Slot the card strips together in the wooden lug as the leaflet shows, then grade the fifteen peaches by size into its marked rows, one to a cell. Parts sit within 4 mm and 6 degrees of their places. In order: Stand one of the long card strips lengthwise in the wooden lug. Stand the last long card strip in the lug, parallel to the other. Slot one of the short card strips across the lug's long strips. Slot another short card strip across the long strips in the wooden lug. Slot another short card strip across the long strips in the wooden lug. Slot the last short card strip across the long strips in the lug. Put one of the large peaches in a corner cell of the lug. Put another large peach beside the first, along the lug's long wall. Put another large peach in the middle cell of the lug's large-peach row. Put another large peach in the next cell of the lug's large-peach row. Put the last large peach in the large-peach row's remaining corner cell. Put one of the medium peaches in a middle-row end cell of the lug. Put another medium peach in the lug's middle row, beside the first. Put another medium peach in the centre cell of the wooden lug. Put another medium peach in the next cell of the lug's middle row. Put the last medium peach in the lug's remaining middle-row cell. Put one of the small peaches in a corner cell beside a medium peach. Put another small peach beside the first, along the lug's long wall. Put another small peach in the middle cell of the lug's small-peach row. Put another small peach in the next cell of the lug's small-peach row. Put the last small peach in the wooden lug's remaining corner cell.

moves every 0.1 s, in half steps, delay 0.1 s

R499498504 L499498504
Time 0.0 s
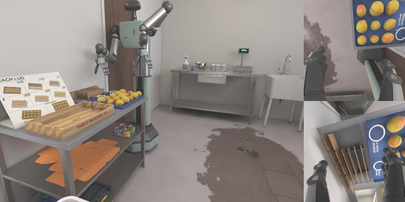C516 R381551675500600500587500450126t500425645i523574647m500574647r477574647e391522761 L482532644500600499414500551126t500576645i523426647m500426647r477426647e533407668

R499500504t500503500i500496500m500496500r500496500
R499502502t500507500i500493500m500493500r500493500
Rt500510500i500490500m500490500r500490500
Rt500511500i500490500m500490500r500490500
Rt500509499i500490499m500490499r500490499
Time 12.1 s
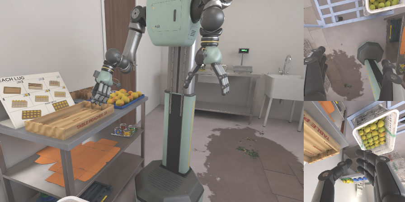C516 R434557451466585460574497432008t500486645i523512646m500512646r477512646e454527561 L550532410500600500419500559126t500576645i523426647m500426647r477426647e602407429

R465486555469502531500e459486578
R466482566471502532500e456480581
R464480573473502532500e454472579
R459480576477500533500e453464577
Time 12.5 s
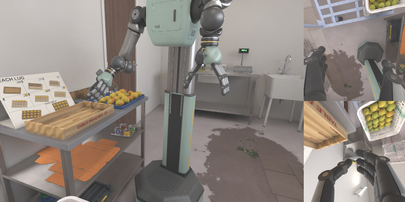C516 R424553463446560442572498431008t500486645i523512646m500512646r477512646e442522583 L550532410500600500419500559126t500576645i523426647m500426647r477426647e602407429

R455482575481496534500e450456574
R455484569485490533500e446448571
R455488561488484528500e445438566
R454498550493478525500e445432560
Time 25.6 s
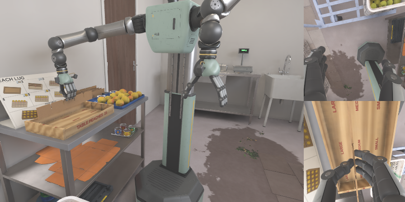C516 R376569507512599499593488464000t500492644i523507646m500507646r477507646e396474571 L549542410500600499419500559126t500576645i523426647m500426647r477426647e602418429

R501508504501500502500
R500516506503498503500e500500485
R501520504e500498484
R501520502e501500488
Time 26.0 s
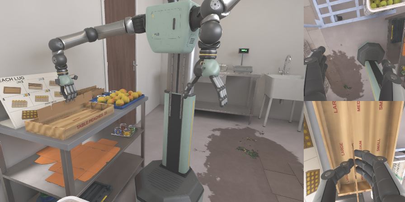C516 R376572508511599500593490465000t500492644i523507646m500507646r477507646e396474570 L549542410500600499419500559126t500576645i523426647m500426647r477426647e602418429

R501518502
R501514502
R501508498
R501504496499500502500
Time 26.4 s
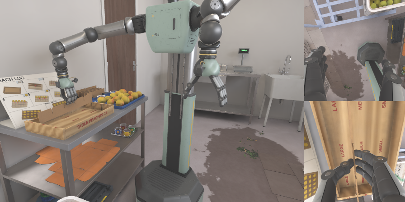C516 R376576508511599500593489465000t500492644i523507646m500507646r477507646e396475569 L549542410500600499419500559126t500576645i523426647m500426647r477426647e602418429

R502504499498500501500
R503506505496500501500
R502508507495500503500
R502510507
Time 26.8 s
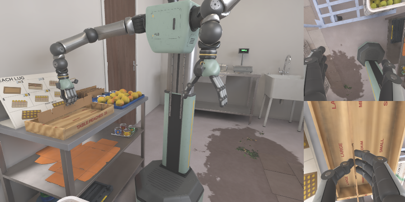C516 R375578507510599498593490465000t500492644i523507646m500507646r477507646e396475571 L549542410500600500419500559126t500576645i523426647m500426647r477426647e602418429

R503520505
R501530502
R503536505500500500500
R504536507
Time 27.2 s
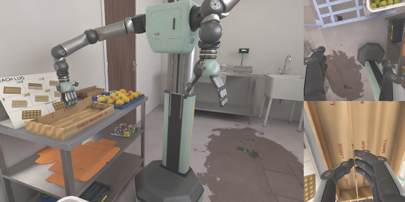C516 R376584507510599498593490465000t500492644i523507646m500507646r477507646e397478569 L550542410500600500419500559126t500576645i523426647m500426647r477426647e602418429

R503524505
R503516505
hold
R501500502
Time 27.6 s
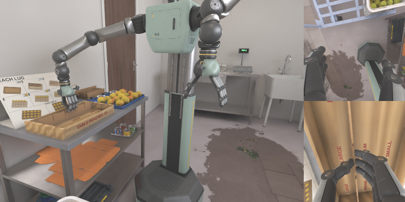C516 R376588508510599497593490465000t500492644i523507646m500507646r477507646e398480568 L550542410500600499419500559126t500576645i523426647m500426647r477426647e602418429

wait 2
Rt500511495i500494497m500494497r500494497
Rt500499500i500499500m500499500r500499500
Ri500501500m500501500r500501500
Rt500499500
Ri500501500m500501500r500501500
Rt500499500i500501500m500501500r500501500
Rt500496500i500504500m500504500r500504500
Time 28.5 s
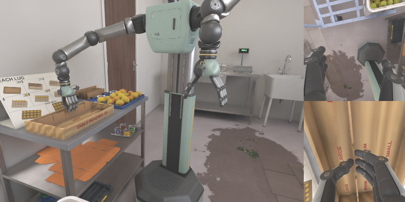C516 R376588508510599497593490465002t500490644i523509646m500509646r477509646e398480568 L550542410500600499419500559126t500576645i523426647m500426647r477426647e602418429

Rt500495499
Rt500496500
Ri500502500m500502500
R502488501t500498501r500501500
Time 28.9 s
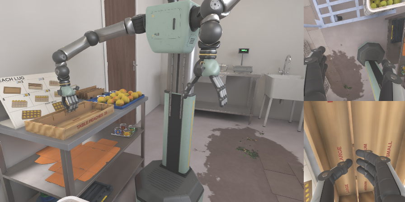C516 R376588508510599497593490465009t500486644i523513646m500513646r477513646e398480568 L549542410500600499419500559126t500576645i523426647m500426647r477426647e602418429

R502472501m500501500r500501500
R500454506
R500442516i500501500
R494448538t500501500
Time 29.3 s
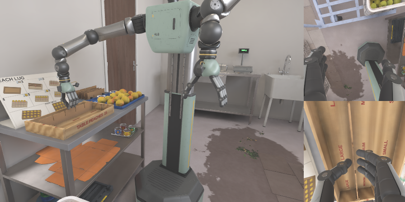C516 R375579509509600497593490465011t500485645i523514646m500514646r477514646e397476573 L549542410500600500419500559126t500576645i523426647m500426647r477426647e602418429

R488468567501500502500t500504499i500499500m500498500r500499500
R485486589t500501500i500501500m500501500r500501500
R484496601501500502500t500504499i500498500m500498500r500498500
R483500605501500504500t500499500i500500501m500499500r500500501
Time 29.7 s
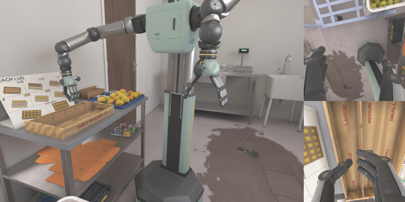C516 R372575527508600498593492465009t500487644i523514646m500513646r477514646e397471588 L549542410500600499419500559126t500576645i523426647m500426647r477426647e602418429

R481500605501500504500t500501500i500499500m500499500r500499500
R481500605501500504500t500498500i500499500
R481500605501500504500t500499501
R481500605501500504500
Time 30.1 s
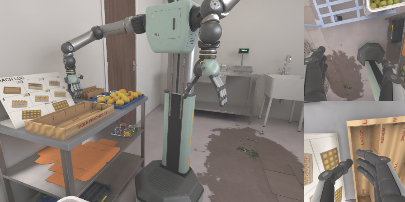C516 R367576550504600499594496465008t500487644i523513646m500512646r477513646e401466604 L549542410500600499419500559126t500576645i523426647m500426647r477426647e602418429

R479500604501500504500
R479500604503500505500
R479500604
R479498602501500504500
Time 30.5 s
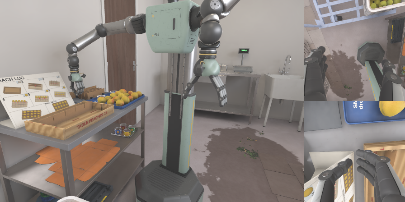C516 R362576573501600500594499465008t500486645i523512646m500512646r477512646e406461615 L549542410500600499419500559126t500576645i523426647m500426647r477426647e602418429

R479498602501498504500
R477498604501498504500
R477498604501500504500
R475498603503500505500
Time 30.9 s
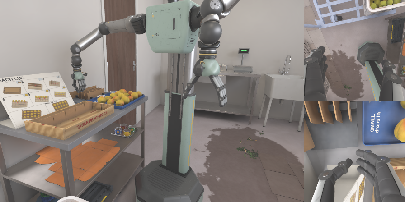C516 R356577596498600501594502466008t500486645i523512646m500512646r477512646e410457622 L549542410500600499419500559126t500576645i523426647m500426647r477426647e602418429

R475500603503500505500
R475500603501500504500
R475498601501500504500
R475498603503500505500
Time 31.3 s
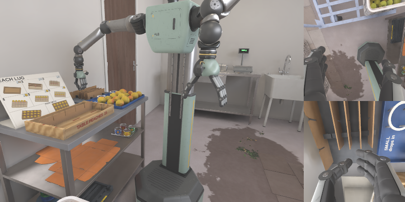C516 R350577618496600502594505466008t500486645i523512646m500512646r477512646e411455624 L549542410500600499419500559126t500576645i523426647m500426647r477426647e602418429

R473498602503500505500
R474498599500500506500
R474498599500500506500
R475498597503500505500
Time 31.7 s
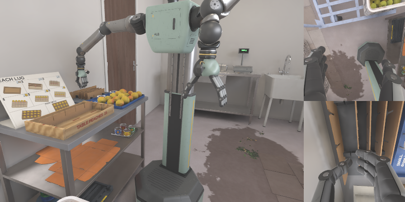C516 R344578638493600503593508465008t500486645i523512646m500512646r477512646e411457623 L549542410500600499419500559126t500576645i523426647m500426647r477426647e602418429

R476498585
R481504563501500504500
R490514537
R498516516
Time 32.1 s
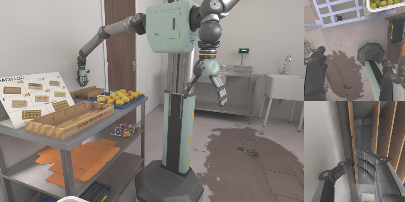C516 R339579654491599503593510466008t500486645i523512646m500512646r477512646e409466620 L549542410500600499419500559126t500576645i523426647m500426647r477426647e602418429

hold
hold
hold
hold
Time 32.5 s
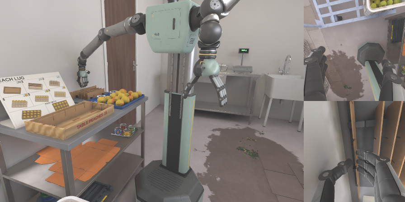C516 R339581655490599504593511465008t500486645i523512646m500512646r477512646e409469619 L549542410500600499419500559126t500576645i523426647m500426647r477426647e602418429

hold
R503510505500498500500
R502524507
R503532503
R501532502
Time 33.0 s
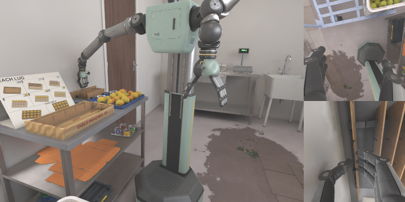C516 R339585656490599503594510466008t500486645i523512646m500512646r477512646e409476617 L549542410500600499419500559126t500576645i523426647m500426647r477426647e602418429

R502530501
R504526499e526586486
R504514501e524566488
Re510526494
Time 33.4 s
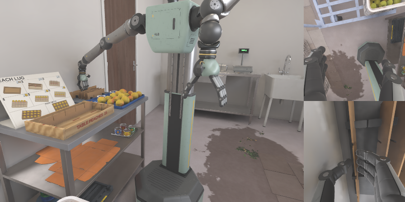C516 R339592656491600503594510466008t500486645i523512646m500512646r477512646e414492614 L549542410500600499419500559126t500576645i523426647m500426647r477426647e602418428

hold
Rt500502499i500499500m500499500r500499500
Rt500506499i500496500m500496500r500496500
hold
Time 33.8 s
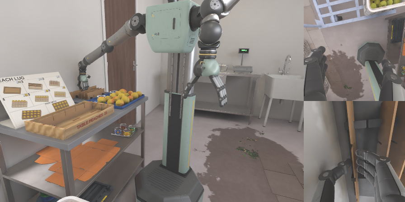C516 R339592657490599503593510466008t500487645i523512646m500512646r477512646e414492614 L549542410500600499419500559126t500576645i523426647m500426647r477426647e602418428

Rt500505500i500495500m500496500r500496500
Rt500502500i500495500m500496500r500496500
Rt500499500i500501500m500501500r500496500
Rt500508496i500496498m500496498r500497498
